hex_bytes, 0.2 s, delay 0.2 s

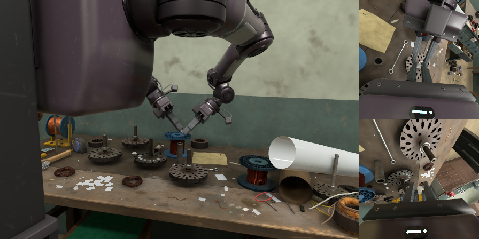R 30 195 847, -69 70 -20, -6 -33 -94, 24. L 4 181 854, 62 73 -29, 9 -43 -90, 12. Base. Camera 1123, 1 17 99, 100 -3 0

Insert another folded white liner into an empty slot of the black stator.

9879167C888A8EE92AC7672A6FE81199468B4F1EB3800800800
